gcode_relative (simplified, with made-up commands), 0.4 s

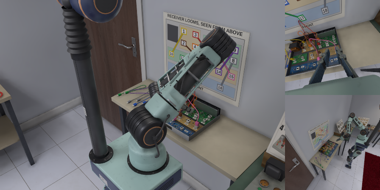R 455 189 171, 71 1 -70, 1 -100 0, 25. Base. Camera -403 -534 991, 52 65 -55, 75 -66 -6

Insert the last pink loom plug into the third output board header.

M100 (base) 23.6 38.6 0.0
